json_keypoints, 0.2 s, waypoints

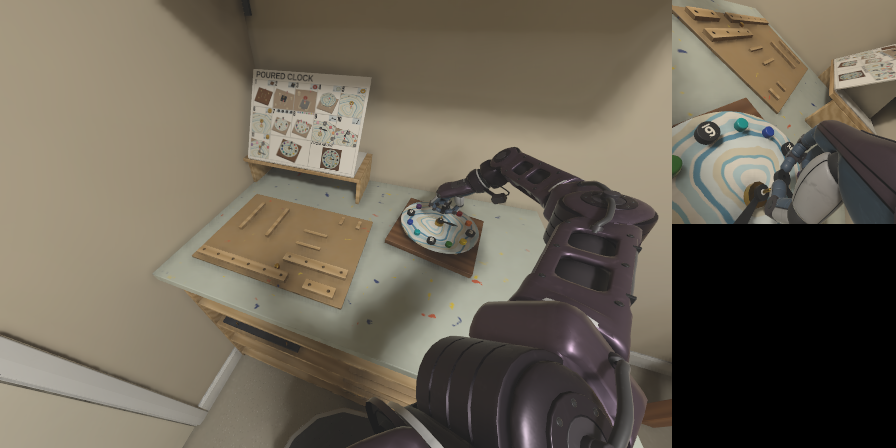R 367 -596 92, 4 -3 -100, 82 57 1, 4, tips 15 27 91, 15 49 92, 5 38 52, -9 36 46, -18 35 43. Base. Head -34 44. Camera 118 -49 532, 60 -40 -69, -56 -83 0
{"arm": {"points": [362.5, -592.2, 212.1, 356.8, -602.9, 92.1, 376.7, -589.3, 92.4], "thumb": [14.9, 26.7, 90.7], "index": [15.3, 49.2, 91.6], "middle": [5.4, 37.7, 51.9], "ring": [-8.9, 36.3, 46.4], "little": [-18.4, 35.2, 42.5]}, "base": [0.0, 0.0, 0.000], "head": [-0.591, 0.760]}

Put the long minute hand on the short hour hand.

{"arm": {"points": [379.7, -581.2, 211.5, 375.7, -590.6, 91.5, 392.1, -579.1, 91.7], "thumb": [15.1, 35.5, 87.6], "index": [17.3, 39.5, 84.9], "middle": [5.4, 37.7, 51.8], "ring": [-9.1, 36.6, 46.0], "little": [-17.9, 34.8, 42.8]}, "base": [-11.2, -7.1, -0.006]}
